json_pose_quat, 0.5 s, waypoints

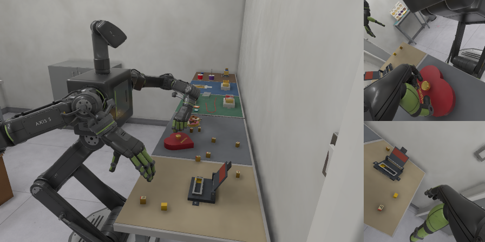R 288 -423 202, 0 -1 -100, 100 -1 0, 96, tips 15 -12 123, 21 106 124, 4 106 125, -13 107 122, -28 104 102. L 333 169 62, 0 -1 -100, 36 93 -1, 24, tips 17 -20 106, 17 -75 107, 6 -44 74, -10 -41 66, -22 -39 60. Base. Camera 513 -1000 611, -13 92 -38, 99 15 3
{"right": {"position": [0.288, -0.423, 0.202], "rotation": [0.002, 0.710, 0.704, -0.002], "gripper": 0.096, "thumb": [0.015, -0.012, 0.123], "index": [0.021, 0.106, 0.124], "middle": [0.004, 0.106, 0.125], "ring": [-0.013, 0.107, 0.122], "little": [-0.028, 0.104, 0.102]}, "left": {"position": [0.333, 0.169, 0.062], "rotation": [0.001, 0.182, 0.983, -0.005], "gripper": 0.024, "thumb": [0.017, -0.020, 0.106], "index": [0.017, -0.075, 0.107], "middle": [0.006, -0.044, 0.074], "ring": [-0.010, -0.041, 0.066], "little": [-0.022, -0.039, 0.060]}, "base": [0.000, 0.000, 0.000]}

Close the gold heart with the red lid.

{"right": {"position": [0.288, -0.423, 0.203]}, "left": {"position": [0.333, 0.148, 0.062], "rotation": [0.000, 0.243, 0.970, -0.002], "gripper": 0.025, "thumb": [0.016, -0.019, 0.106], "index": [0.016, -0.075, 0.107], "middle": [0.006, -0.043, 0.074], "little": [-0.021, -0.039, 0.059]}}
